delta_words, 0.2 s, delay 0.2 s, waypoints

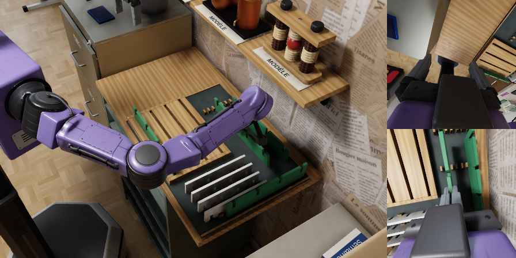R 150 908 841, -7 90 43, 85 -17 51, 8. L -227 735 1206, 0 100 0, 69 0 -72, 94. Base. Camera 1019, 0 74 67, 100 0 0

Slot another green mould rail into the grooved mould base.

R left 95 up 63 away 7 tipnear 2 tipleft 4 close 8 L left 1 tipaway 0 B500500500
